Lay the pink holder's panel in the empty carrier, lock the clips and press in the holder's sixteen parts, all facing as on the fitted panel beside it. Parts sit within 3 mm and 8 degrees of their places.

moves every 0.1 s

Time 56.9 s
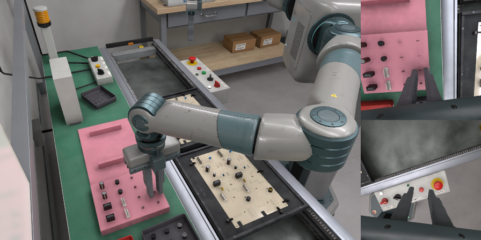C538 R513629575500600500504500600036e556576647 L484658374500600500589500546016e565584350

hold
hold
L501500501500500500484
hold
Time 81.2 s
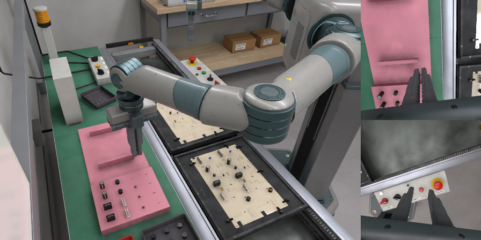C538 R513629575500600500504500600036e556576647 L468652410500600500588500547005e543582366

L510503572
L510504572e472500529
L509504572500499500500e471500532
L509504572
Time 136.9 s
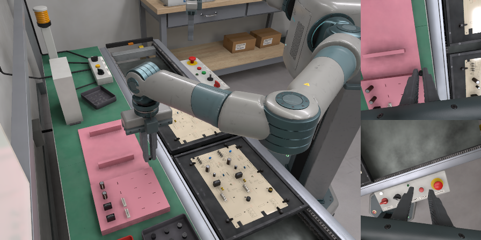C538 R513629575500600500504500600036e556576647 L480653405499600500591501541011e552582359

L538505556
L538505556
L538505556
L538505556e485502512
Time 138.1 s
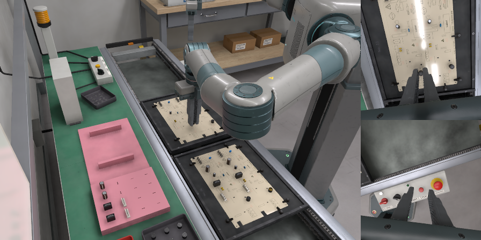C538 R513629575500600500504500600036e556576647 L513660455500600500591500542011e536586373

L506510506
hold
hold
hold
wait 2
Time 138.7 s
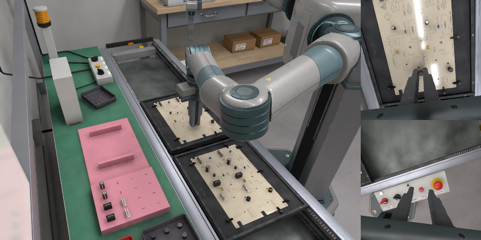C538 R513629575500600500504500600036e556576647 L514663456500600500591500542011e535588374

hold
L500499498
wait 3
L501500500
hold
hold
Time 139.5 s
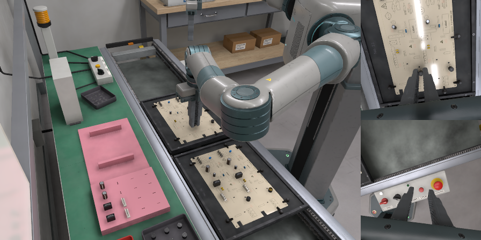C538 R513629575500600500504500600036e556576647 L514663456500600500591500542011e536588374

hold
L501499500
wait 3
L501502500
L501505500
L501507500
L501506500
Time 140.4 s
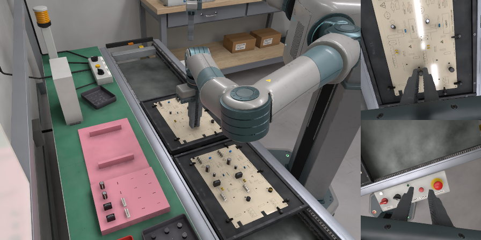C538 R513629575500600500504500600036e556576647 L514665456500600500591500542011e536589374

L501505500
L501504500
L501505500
hold
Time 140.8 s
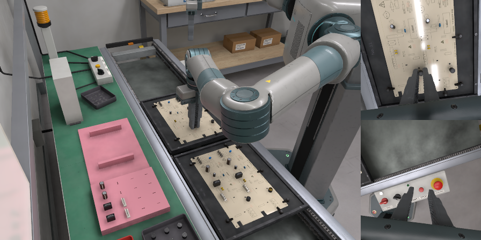C538 R513629575500600500504500600036e556576647 L514665456500600500591500542011e536589374

L501505499
hold
L501504499
hold
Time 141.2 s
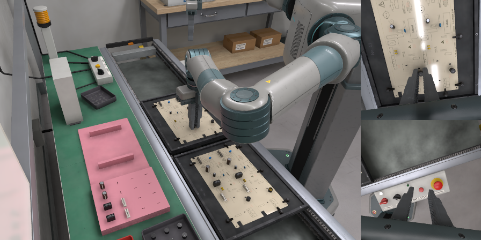C538 R513629575500600500504500600036e556576647 L514666456500600500591500542011e536590374

hold
L501499500
L501496500
L501494500
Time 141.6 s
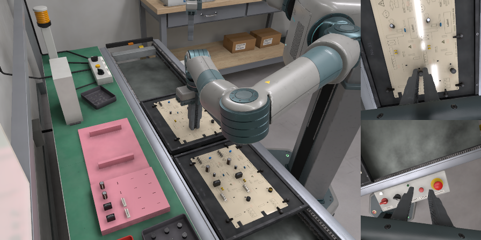C538 R513629575500600500504500600036e556576647 L514667456500600500591500542011e536590374

L501493500
hold
hold
hold
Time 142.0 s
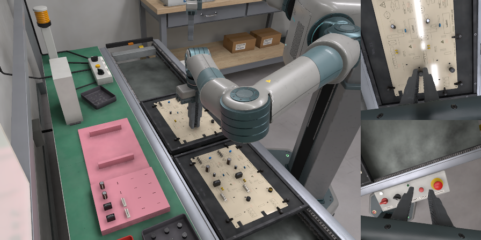C538 R513629575500600500504500600036e556576647 L514665456500600500591500542011e536589374

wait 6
L501500500
L501502500
L501503500
L501504500
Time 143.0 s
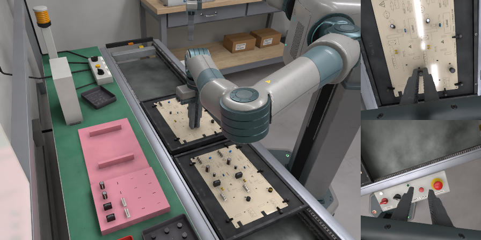C538 R513629575500600500504500600036e556576647 L514665456500600500591500542011e536589374

L500504500
L500504500
L501503500
L501503500
hold
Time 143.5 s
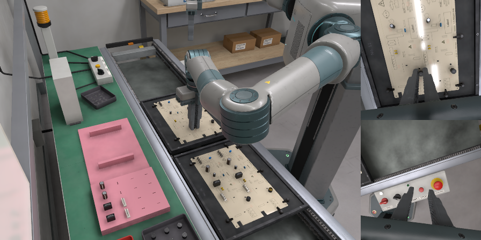C538 R513629575500600500504500600036e556576647 L514667456500600500591500542011e536590374

hold
L501502500
L501501500500500500507
hold
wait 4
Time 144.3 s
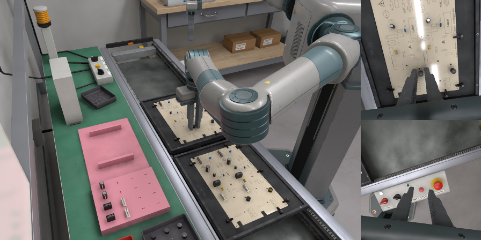C538 R513629575500600500504500600036e556576647 L514667456500600500591500542018e536590374

L501494500
L500486498
L497476492
L492470483
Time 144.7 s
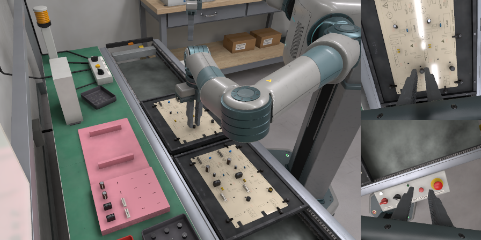C538 R513629575500600500504500600036e556576647 L513662455500600500591500542018e536588374

L484475468
L475483453
L470491444e528492473
L468493440e529493473
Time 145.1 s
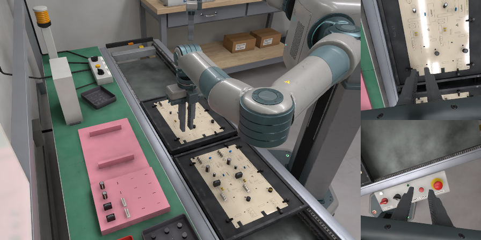C538 R513629575500600500504500600036e556576647 L505656440500600500591500542018e543585366

L468493440500501500500e525494479
L468494440e523496481
L468493440
L468494439
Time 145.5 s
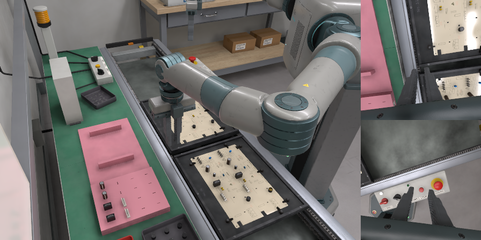C538 R513629575500600500504500600036e556576647 L494655420501600501591499541018e552583359

L467493439
L467493440499501501500
L468494440
L468494440
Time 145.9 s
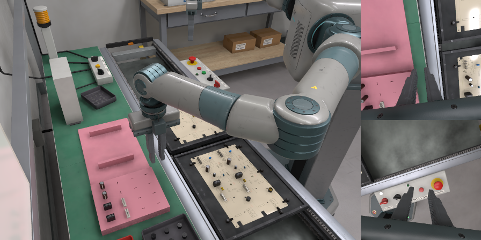C538 R513629575500600500504500600036e556576647 L482653400501600501591499541018e556582356

L468493440
L467493440e491497505
L467493441499501501500e488496509
L468494443e484496512
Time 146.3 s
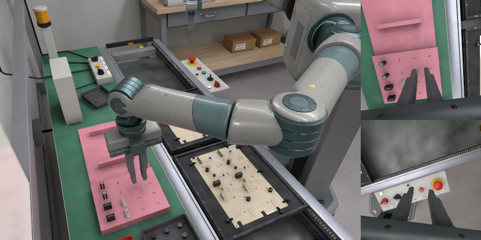C538 R513629575500600500504500600036e556576647 L473651382501600501592499540018e554582357

L473500451
L480506462
L488507477
hold
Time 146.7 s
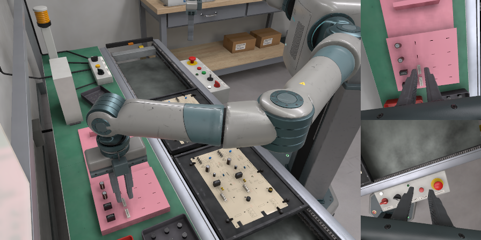C538 R513629575500600500504500600036e556576647 L465653367500600501592499540018e550582360

hold
hold
hold
hold
hold
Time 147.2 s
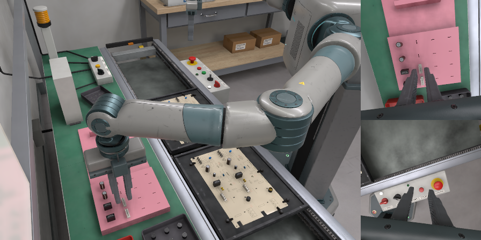C538 R513629575500600500504500600036e556576647 L464653367500600500592500540018e550582360

hold
L501498502
hold
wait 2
L500507501
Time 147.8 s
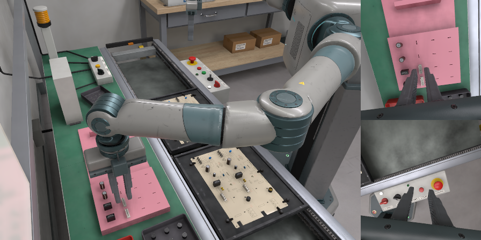C538 R513629575500600500504500600036e556576647 L464653367500600500592500540018e550582360

L500515501
L501518501
L501513501
hold
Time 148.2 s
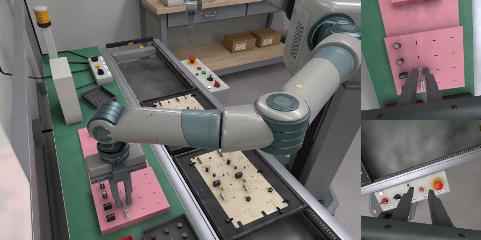C538 R513629575500600500504500600036e556576647 L464658367500600500592500540018e549584361

hold
hold
L501499501500500500482
hold
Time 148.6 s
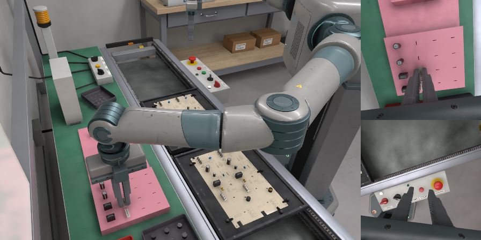C538 R513629575500600500504500600036e556576647 L464658367500600500592500540007e549584361

hold
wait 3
L501497500
L501494500
L501490500
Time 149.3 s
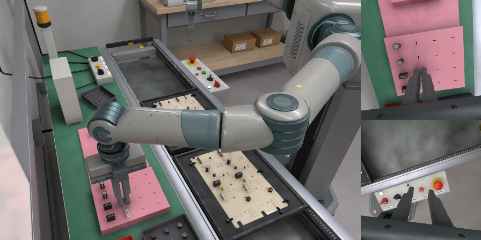C538 R513629575500600500504500600036e556576647 L464658367500600500592500540007e549584361

L502485502
L506481510
L511479521
L519486537
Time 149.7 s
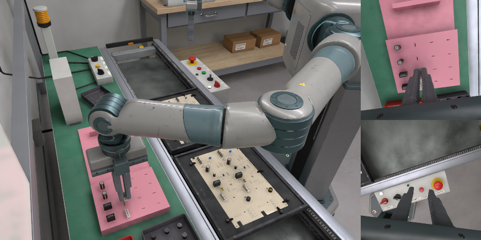C538 R513629575500600500504500600036e556576647 L465653369500600500592500540007e550582360

L526493549
L530500557
L531503560501499500500
L532504561e502501498
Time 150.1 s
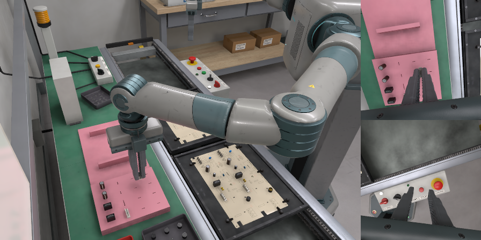C538 R513629575500600500504500600036e556576647 L474652387499600499592501540007e554582357

L532505561501499499500e498499501
L532504561
L532504562
L532504562
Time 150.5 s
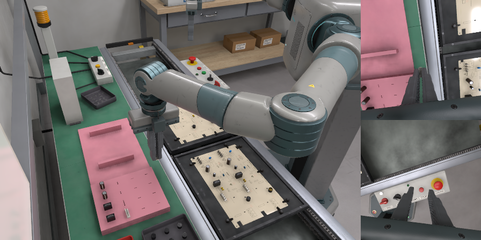C538 R513629575500600500504500600036e556576647 L483653404499600500591501541007e554582357

L532505561
L531504561501499500500
L531504561
L531504561e475501521
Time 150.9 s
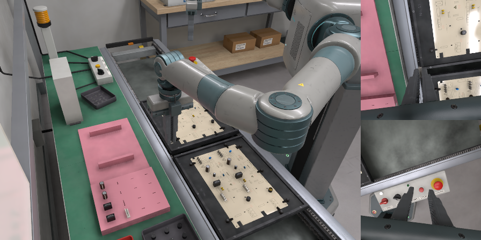C538 R513629575500600500504500600036e556576647 L494655427499600500591501541007e549583361

L532505561
L532504561
L532504561501499499500
L531504561
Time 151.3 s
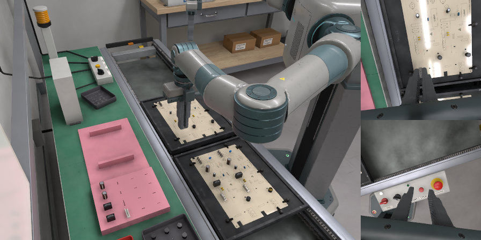C538 R513629575500600500504500600036e556576647 L505657447499600500591501542007e540584370

L530506558
L524513547
L518519532e482511524
L510517517
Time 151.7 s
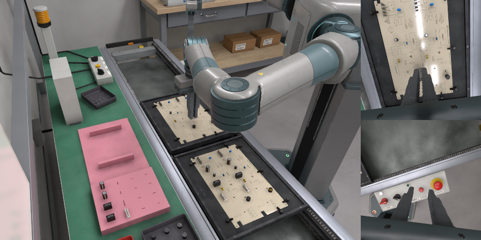C538 R513629576500600500504500600036e556576647 L513660464500600500591500542007e530587381

hold
hold
L501500500
hold
hold
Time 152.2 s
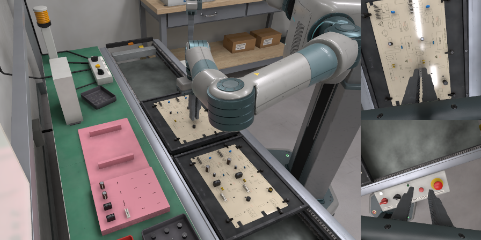C538 R513629575500600500504500600036e556576647 L514663466500600501591500542007e529588382

hold
hold
L501500499
hold
hold
L501499499
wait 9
L501503500
L501506500
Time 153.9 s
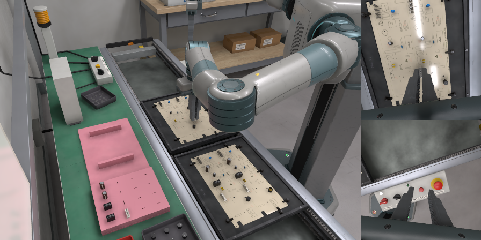C538 R513629575500600500504500600036e556576647 L514664465500600501591500542007e530588382

L501507500
L501506500
L501505500
L501504500
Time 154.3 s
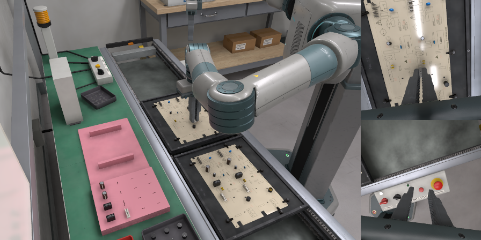C538 R513629575500600500504500600036e556576647 L514665465500600500591500542007e530590382

L501506500
L501506500
hold
hold
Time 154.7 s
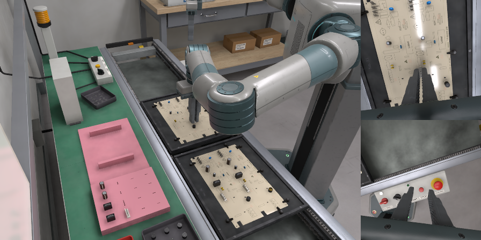C538 R513629575500600500504500600036e556576647 L514666465500600500591500542007e530590382

L501505500500500500500
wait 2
L501502500
L501501500500500500515
L501500500500500500507
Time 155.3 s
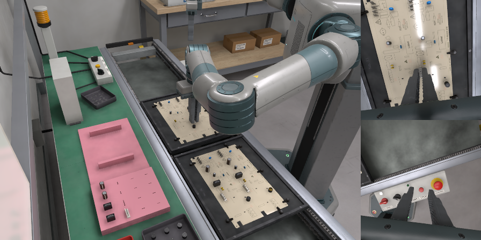C538 R513629575500600500504500600036e556576647 L514666465500600500591500542008e530590382

hold
hold
hold
hold
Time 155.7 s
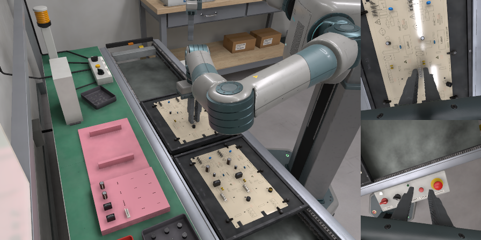C538 R513629575500600500504500600036e556576647 L514667465500600500591500542014e529590382

L501499500
L501498500
L501492500
L502486500
L509482499
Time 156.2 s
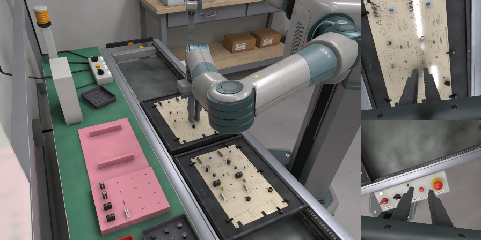C538 R513629575500600500504500600036e556576647 L514665465500600500591500542014e529589382

L519483497500500500506
L533488496
L543494494
L542499495e505501494
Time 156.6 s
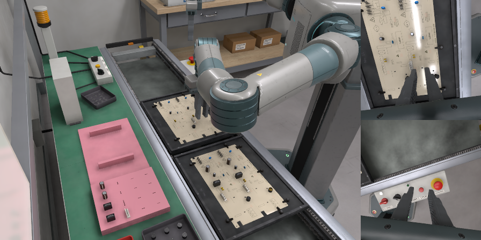C538 R513629575500600500504500600036e556576647 L523660464499600500591500542020e531588380

L535503496e504503494
L521503498e502503497
L511502499e501503498
hold
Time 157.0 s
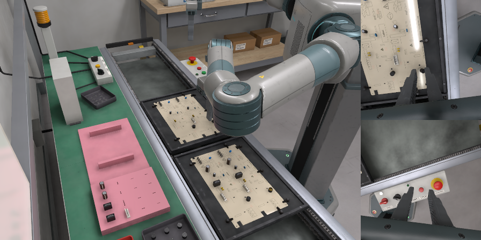C538 R513629575500600500504500600036e556575647 L532661463499600500591500542020e532588379

hold
hold
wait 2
R501497500 L501500500
R501493500e499496499 Le500498500
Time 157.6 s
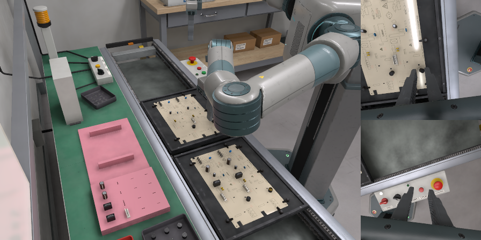C538 R513629575500600500504500600036e556576647 L532661463500600500591500542020e532588379

R501489500e499492499 Le500496501
R501486499e499488499 L501500500e500494501
R501483499e499485499 Le501495500
R501480499e499481499 Le501494500
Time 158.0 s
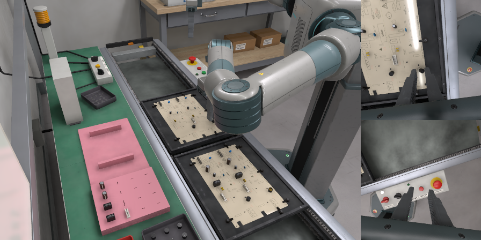C538 R513625575500600500504500600036e556572647 L532662463500600500591500542020e532587379

R501477500e499478499 Le502493500
R501475500e499477499 Le502492501
R501473500e499475499 Le502490501
R501472500e499474499 Le502490501
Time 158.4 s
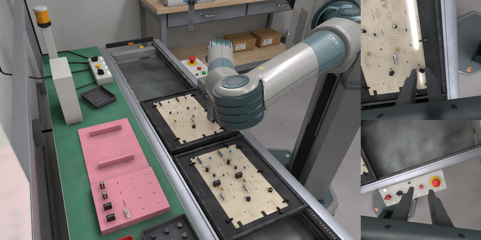C538 R513617575500600500504500600036e556564647 L532661463500600500591500542020e533584379

R501472500e499473499 Le502490501
R501472500e499474499 Le503490501
R501472499e499473499 Le503489501
R501473499e499474499 Le503489502
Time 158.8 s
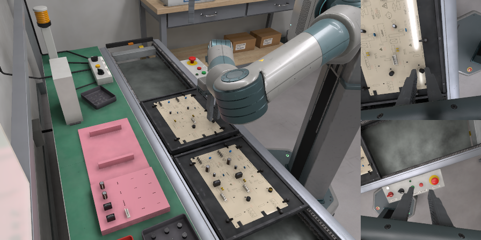C538 R513608575500600500504500600036e556555647 L532662463500600500591500542020e533581380

R501474499e499475499 Le503489502
R501476500e499478499 L501499499e502490502
R501478500e499480499 Le502491501
R501481500e499483499 Le502493501
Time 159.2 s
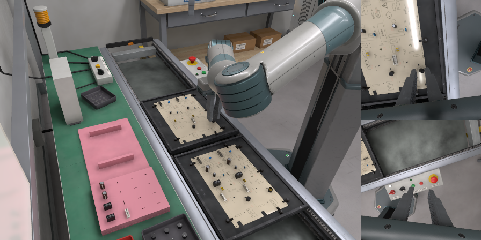C538 R513601575500600500504500600036e556547647 L532662463500600500591500542020e534577380

R501484500e499486499 Le502493501
R501488500e498490498
R502492500e499493499
L501499500
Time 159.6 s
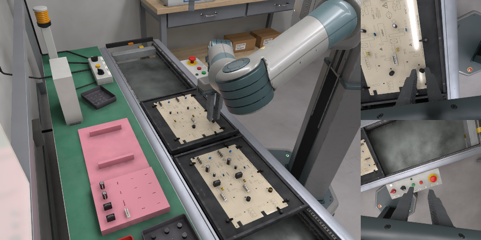C538 R513596575500600500504500600036e556543647 L532662463500600500591500542020e535575380

hold
R501499499
hold
hold
L501499500500478500500
